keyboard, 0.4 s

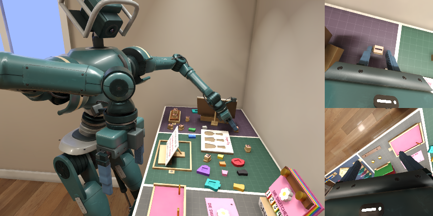R -85 313 423, 0 100 0, 45 0 89, 110. L 412 532 1144, 62 78 -6, -12 1 -99, 41. Base. Camera 1364, 0 34 94, 100 0 0

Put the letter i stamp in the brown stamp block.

L> d6 f5 x28
